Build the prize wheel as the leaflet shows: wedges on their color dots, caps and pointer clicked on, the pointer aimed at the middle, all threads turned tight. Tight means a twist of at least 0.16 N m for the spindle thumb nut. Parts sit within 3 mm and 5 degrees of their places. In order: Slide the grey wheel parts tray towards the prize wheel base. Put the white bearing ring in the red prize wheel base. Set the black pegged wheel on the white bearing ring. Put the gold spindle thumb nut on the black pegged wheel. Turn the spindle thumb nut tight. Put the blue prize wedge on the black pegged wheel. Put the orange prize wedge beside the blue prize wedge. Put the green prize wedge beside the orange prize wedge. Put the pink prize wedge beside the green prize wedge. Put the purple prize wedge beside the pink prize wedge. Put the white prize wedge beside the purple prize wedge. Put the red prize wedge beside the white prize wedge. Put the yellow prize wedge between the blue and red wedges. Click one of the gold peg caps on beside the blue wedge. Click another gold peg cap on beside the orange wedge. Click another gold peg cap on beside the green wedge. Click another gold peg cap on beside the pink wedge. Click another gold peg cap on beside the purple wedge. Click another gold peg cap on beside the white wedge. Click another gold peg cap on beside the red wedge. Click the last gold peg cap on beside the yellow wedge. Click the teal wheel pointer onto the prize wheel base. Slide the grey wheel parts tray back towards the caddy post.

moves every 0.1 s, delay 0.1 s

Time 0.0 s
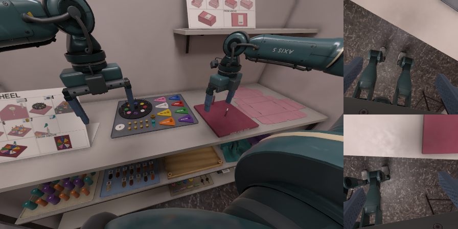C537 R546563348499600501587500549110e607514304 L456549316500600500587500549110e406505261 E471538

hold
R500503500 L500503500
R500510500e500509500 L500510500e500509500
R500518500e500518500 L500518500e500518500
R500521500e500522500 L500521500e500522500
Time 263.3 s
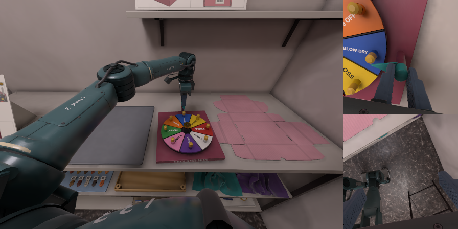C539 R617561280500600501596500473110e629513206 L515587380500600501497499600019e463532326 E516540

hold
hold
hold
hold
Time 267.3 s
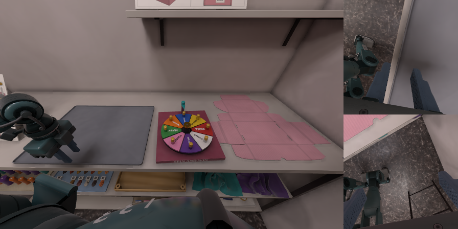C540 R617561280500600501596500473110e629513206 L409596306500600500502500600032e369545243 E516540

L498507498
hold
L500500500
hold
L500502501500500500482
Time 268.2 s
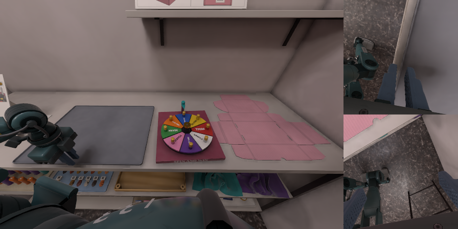C540 R617561280500600501596500473110e629513206 L407603305500600500502500600014e369544241 E516540

L500514500e500500501
L500511500e500499501
hold
hold
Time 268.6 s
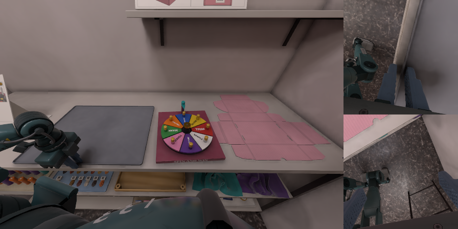C540 R617561280500600501596500473110e629513206 L407608305500600500502500600014e369545241 E516540

L500500500500500500486
hold
hold
hold
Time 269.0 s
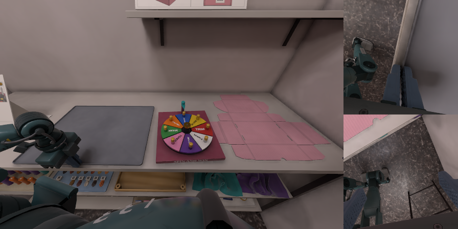C540 R617562280500600501596500473110e629513206 L407608305500600500502500600003e369545241 E516540

hold
L500500501
L501500504
L501500509
L500500514
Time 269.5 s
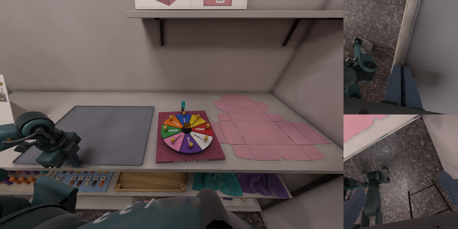C540 R617562280500600501596500473110e629513206 L408608306500600500501500600003e369545242 E516540

L500500520
L500500524
L500500528
L501500529
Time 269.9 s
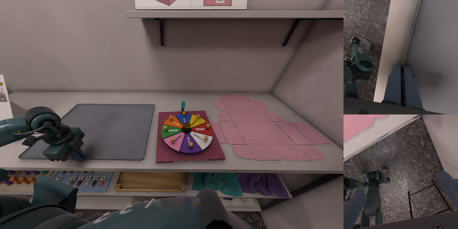C540 R617562280500600501596500473110e629513206 L408608312500600499501501600003e369544250 E516540

L501500529
L500500529
L500500530
L501499529
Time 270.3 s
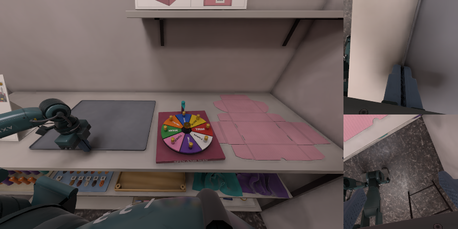C540 R617562280500600501596500473110e629513206 L408608324500600499501501600003e369542261 E516540

L501499528
L501499526
L500499523
L500499519
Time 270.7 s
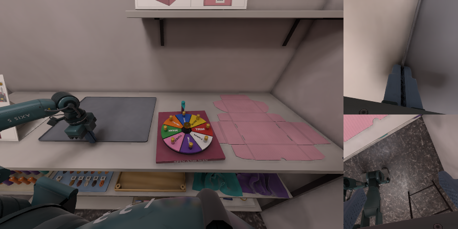C540 R617561280500600501596500473110e629513206 L408609335500600499501501600003e372540271 E516540

L500499514
L501499510
L500499506
L500499503
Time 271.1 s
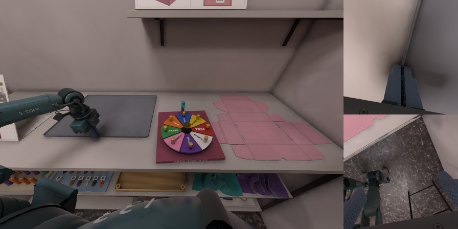C540 R617561280500600501596500473110e629513206 L408609341500600499501501600003e373539276 E516540

hold
hold
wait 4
L500498499500500500540
L500498499500500500540
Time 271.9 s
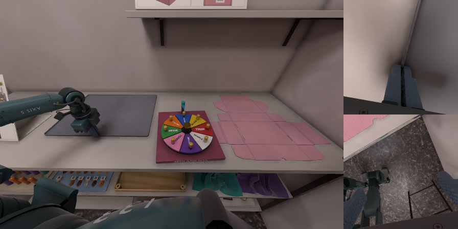C540 R617561280500600501596500473110e629513206 L408609342500600500502500600003e373539277 E516540

L500499499500500500540
L500501500500500500540
L500501500500500500538
hold
